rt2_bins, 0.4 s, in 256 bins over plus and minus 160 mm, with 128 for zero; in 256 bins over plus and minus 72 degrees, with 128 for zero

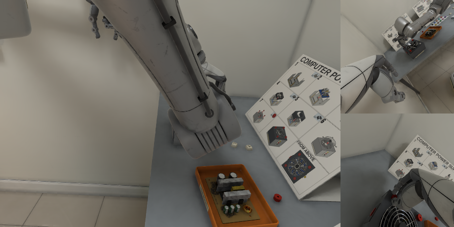R 622 -138 112, 3 -2 -100, 73 -68 4, 8, tips 16 37 133, 26 62 135, 7 61 134, -11 45 64. L 497 256 272, 0 0 -100, -56 83 0, 31, tips 13 -18 134, 16 -84 136, 7 -47 80, -11 -43 71. Base. Camera -1 -447 438, 69 52 -50, 63 -77 7

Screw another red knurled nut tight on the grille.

0 129 128 131 128 128 179 231 130 124 129 128 131 129 128 129 128 128 128 128 128 128 128 128 128 128 178 128 128 128 128 128 128 128 128 128 128 128 128 128 128 128
